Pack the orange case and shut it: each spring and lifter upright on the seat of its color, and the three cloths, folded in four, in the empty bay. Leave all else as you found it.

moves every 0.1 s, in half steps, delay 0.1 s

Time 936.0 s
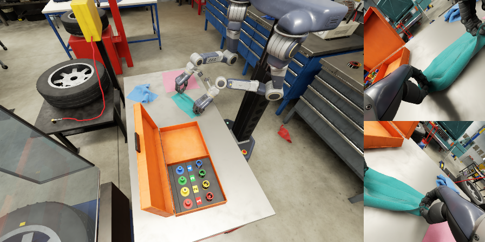C550 R500691472500600500410500457000t516544622i523557625m506556624r490543556l478541551e588657524 L527699431495600498589505544000t516453619i523440623m506442622r490460562l479461556e631653427

L506508502t501488495i499508498r500500497l500499498
L506508502i499509497m500507497r500499497l500500498
Lt501487494i499510497m500508497l500500498
Lr500499498l500499498
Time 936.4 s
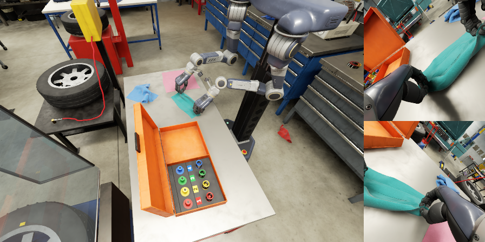C550 R500690472500600500410500457000t516544622i523557625m506556624r490543556l478541551e588657524 L528699431495600498589506544000t517453619i523440624m505443622r490459559l479460554e631653428

L506508502r500499498
Lt501486494i498511497m500508497l500499499
Lr500499499
L505508504r499499499
Lt501485493i499512496m500509496
L506508502
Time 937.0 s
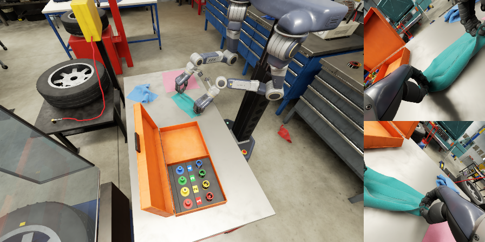C550 R500691472500600500410500457000t516544622i523557625m506556624r490543556l478541551e588657524 L528698431495600498589506544000t517453620i523441624m506444623r490457556l478458551e631653428

Lt501484493
hold
Li497512496
Lt501484492i497513496m499510496
hold
Lm499510495
R500494500 L501502498t502483492m500510495
R498484499500504500500 L495490496501504496500i498513495
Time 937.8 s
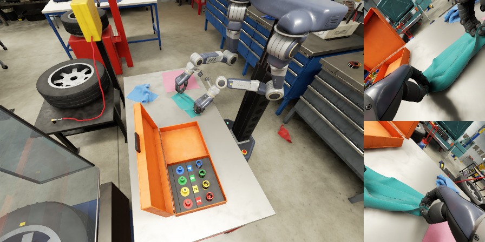C550 R500690472500600500410500457000t516544622i523557625m506556624r490543556l478541551e588657524 L528698431495600498590505544000t517453621i523441625m505445624r489457556l478458551e631653428

R494472498500506500500 L486472489502506494500
R494464498500506500500 L477454484502508494500t502482491i498514495
R492458497502506501500 L474446482502510494500m499510495
R492458497502506501500 L472446483504510495500
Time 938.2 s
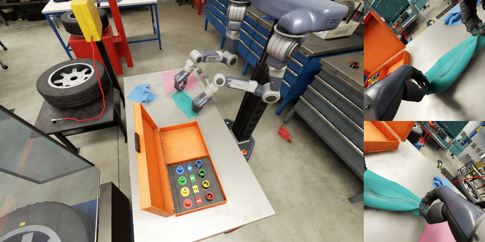C550 R498684472500600500408500461000t516544622i523557625m506556624r490543556l478541551e586657521 L524691429499600499592501540000t517453621i523441625m506445624r489457556l478458551e626655424

R494458498500506500500 L471448482502510497500
R494458498500508500500 L469450481500510500500
R494456498500506500500 L469452481500512500500
R495458496500506500500 L469450481500512500500
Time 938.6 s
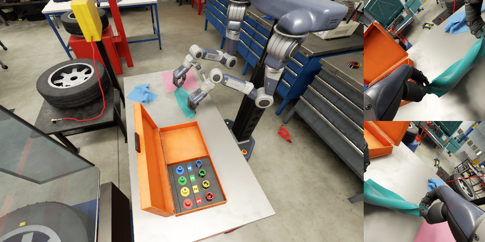C550 R497675471500600500406500466000t516544622i523557625m506556624r490543556l478541551e584657514 L517680425501600500595499533000t517453621i524441625m505447623r489457556l478458551e615657417

R495458496500506500500 L468450483500512500500
R495456496500504500500 L470448484500510500500
R497460498 L475450486500510500500
R498466499500502500500 L485454490500508500500
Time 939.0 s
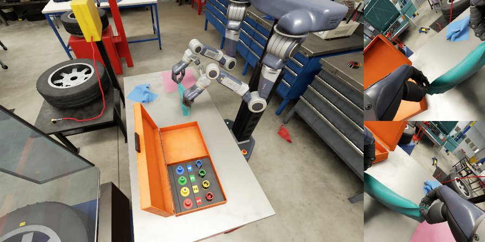C550 R495666470500600500405500469000t516544622i523557625m506556624r490543556l478541551e581656506 L510669421501600500597499524000t517453621i524441625m505447623r489457556l478458551e602656409

R500472500 L491462495502506501500
R502478501500502500500 L495470496502504501500
R502486501 L497482498500504500500
L500492500
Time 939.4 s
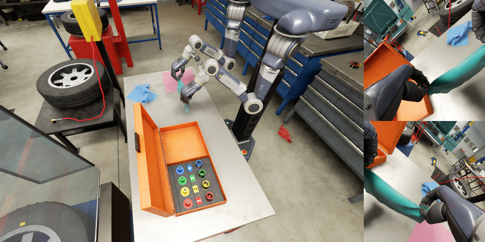C550 R495660470500600500405500470000t516544622i523557625m506556624r490543556l478541551e578655501 L508662420501600501598499520000t517453621i524441625m505447623r489457556l478458551e595655404

hold
hold
hold
hold
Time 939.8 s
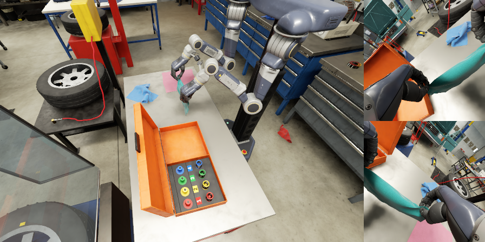C550 R495660470500600500405500470000t516544622i523557625m506556624r490543556l478541551e578655500 L508662420501600500598499519000t517453621i524441625m505447623r489457556l478458551e593654403

hold
hold
hold
hold
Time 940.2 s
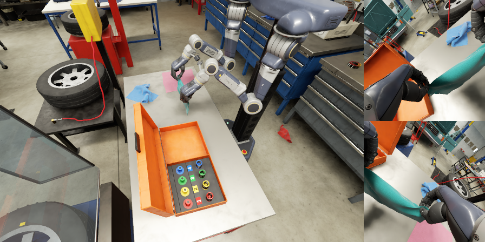C550 R495660470500600500405500470000t516544622i523557625m506556624r490543556l478541551e578655500 L508662420501600501598499519000t517453621i524441625m505447623r489457556l478458551e593654404

hold
hold
hold
hold
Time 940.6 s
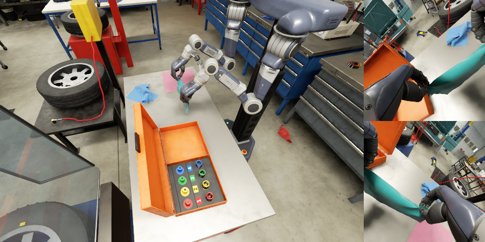C550 R495660470500600500405500470000t516544622i523557625m506556624r490543556l478541551e578655500 L508662420501600501598499519000t517453621i524441625m505447623r489457556l478458551e594654404

hold
hold
hold
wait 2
R503488500500502503500 L502494501506496502500
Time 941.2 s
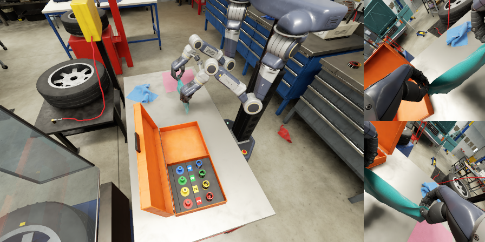C550 R495660470500600500405500470000t516544622i523557625m506556624r490543556l478541551e578655500 L508662420501600501598499519000t517453621i524441625m505447623r489457556l478458551e594654404

R504478498503504505500 L502490501513494505500
R505468497504504508500 L502488501524492508500
R507462498503504510500 L501490506528492509500
R506458499504504511500e499494479 L500498510531496509500
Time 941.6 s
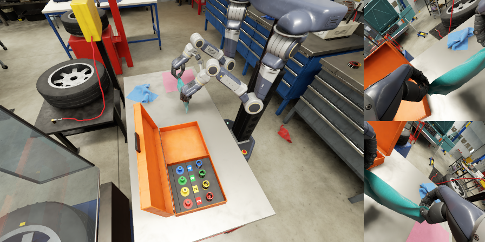C550 R495656470497600502404497472000t516544622i523557625m506556624r490543556l478541551e577654499 L507660420498599511597500523000t517453621i524441625m505447623r489457556l478458551e595655405

R504458498504504511500 L499506514534500509500
R504458498505502509500 L499512517534500509500
R504458498507500511500 L496514522531500509500
R504458501507500511500 L495516526531500509500
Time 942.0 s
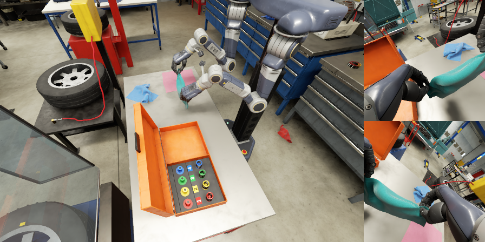C550 R495647469489599505404490474000t516544622i523557625m506555624r490543556l478541551e577653495 L507661424491593534597500525000t517453621i524441625m505447623r489457556l478458551e602656408

R504458501507500511500 L494516531534500509500
R503460500509498512500 L494516533534500509500
R503460500509498512500 L493518535533500510500
R503458500510498513500 L492522539533500510500
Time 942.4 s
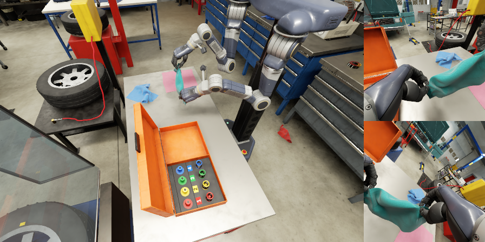C550 R495638469480598511405484473000t516544622i523557625m506555624r490543556l478541551e575651491 L505664431486581556597500525000t517453621i524441625m505447623r489457556l478458551e608657413

R503458500510498513500 L490524545532498507500
R504462498513498513500 L490526548532498507500
R504464498514498511500 L489526550531500509500
R503474500514498508500 L490524545528500509500
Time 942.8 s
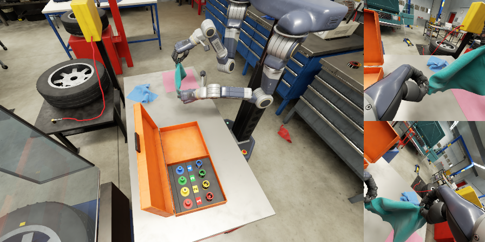C550 R495629469471594518407477470000t516544622i523557625m506555624r490543556l478541551e573650487 L502669441481564574597500525000t517453621i524441625m505447623r489457556l478458551e613657417

R503486500513500505500 L492522542525500507500
R503494500512500504500 L494518533519500505500
R503498500508500503500 L496512522512500504500
R502500501504500501500 L499506512506500502500
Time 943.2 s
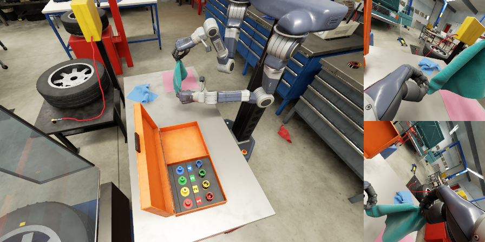C550 R495625469467590527409476467000t516544622i523557625m506555624r490543556l478541551e572649485 L500673450478548585597500525000t517453621i524441625m505447623r489457556l478458551e614657418

hold
hold
hold
hold
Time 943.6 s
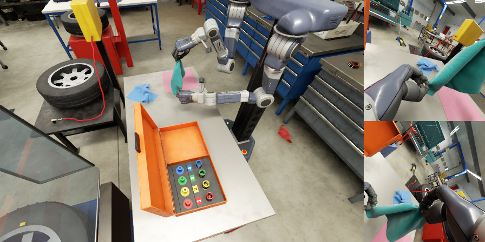C550 R495625469466590529409476467000t516544622i523557625m506555624r490543556l478541551e572649485 L499674452478545586597500525000t517453621i524441625m505447623r489457556l478458551e614657418

hold
hold
hold
hold
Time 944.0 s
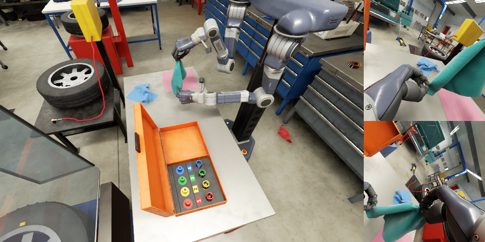C550 R495625469466590529409476467000t516544622i523557625m506555624r490543556l478541551e572649485 L499674452478546586597500525000t517453621i524441625m505447623r489457556l478458551e614657418

hold
hold
hold
Lt500493496i499506497m501501498r500501502l501501501
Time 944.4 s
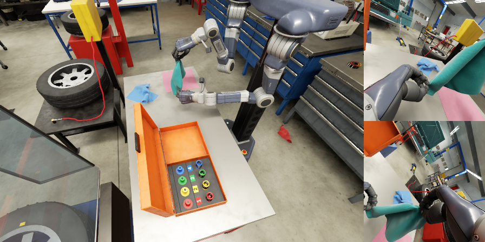C550 R495625469466590529409476467000t516544622i523557625m506555624r490543556l478541551e572649485 L499674452478546586597500525000t517453621i524441625m505447623r489457556l478458551e614657418

Lt499515502i500491500m501486501r500502506l500500503
Lt498531503i500481500m501477502l501502504
Lt498535504i500479501m500475502r500501504l501502507
Lt499523502i500486500m500485501r500500502l501502505
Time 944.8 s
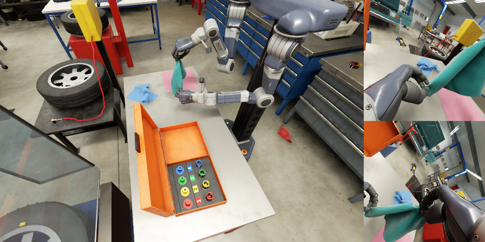C550 R495625469466590529409476467000t516544622i523557625m506555624r490543556l478541551e572649485 L499674452478546586597500525014t516464623i524434625m506435624r490459560l478459554e614657418

Lt500509500i500495500r500500502l500501504
Lr500500502
Lr500500502
Lr500500502
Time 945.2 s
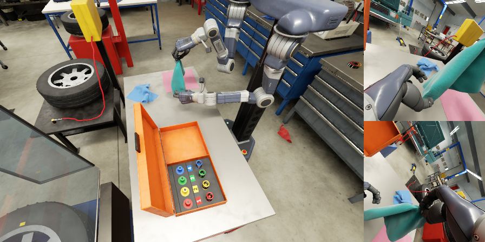C550 R495625469466590529409476467000t516544622i523557625m506555624r490543556l478541551e572649485 L499674452478546586597500525051t515486624i524420625m506420625r490460563l478461559e614657418

Lr500500502
hold
hold
hold
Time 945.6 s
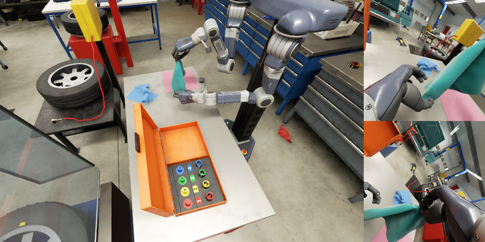C550 R495625469466590529409476467000t516544622i523557625m506555624r490543556l478541551e572649485 L499674452478546586597500525051t515486624i524420625m506420625r490460566l478461560e614657418

hold
hold
hold
hold
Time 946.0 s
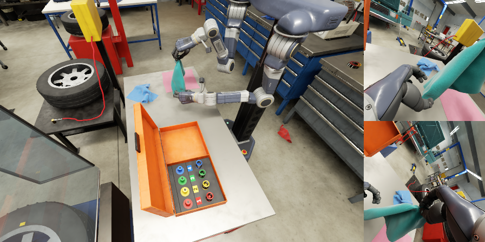C550 R495625469466590529409476467000t516544622i523557625m506555624r490543556l478541551e572649485 L499674452478546586597500525051t515486624i524420625m506420625r490460566l478461560e614657418

hold
hold
hold
hold
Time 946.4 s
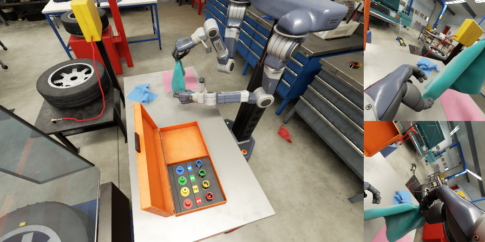C550 R495625469466590529409476467000t516544622i523557625m506555624r490543556l478541551e572649485 L499674452478546586597500525051t515486624i524420625m506420625r490460566l478461560e614657418

hold
hold
hold
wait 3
R502498501499504502500 L506494492500496500500
